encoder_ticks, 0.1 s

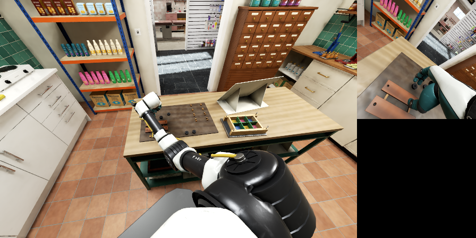R joints 37 4 69 -15 -74 30, 625 -315 117, 0 0 -100, 85 -53 0, 45, tips 15 17 124, 24 77 125, 6 77 125, -10 40 66, -22 39 59. Torso joints 429. Base. Head -40 46. Camera 56 -54 693, 53 -45 -72, -64 -77 0
2474,2092,2837,1875,1203,2393,45,15,17,124,24,77,125,6,77,125,-10,40,66,-22,39,59,429,0,0,2048,1593,2569

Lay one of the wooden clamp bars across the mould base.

2473,2093,2838,1875,1203,2393,45,15,16,124,24,77,125,6,77,125,-10,40,65,-21,40,59,429,0,0,2048,1593,2568
